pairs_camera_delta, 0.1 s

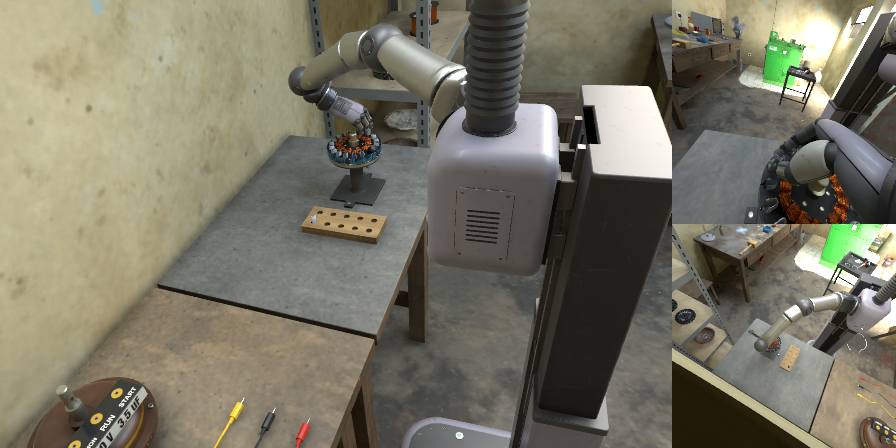R 80 -255 1321, 49 38 79, 71 35 -61, 0, tips 13 30 104, 13 48 105, 6 38 53, -9 36 47. Base. Camera 1586, -11 -79 -61

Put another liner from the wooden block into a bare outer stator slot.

position x=+0 y=+2 z=+2 thumb thumb_x=+0 thumb_y=+8 thumb_z=-3 index index_x=+1 index_y=-9 index_z=-3 ring ring_x=+0 ring_y=+0 ring_z=+0 | base forward=+0 left=+0 turn_left=+0.0
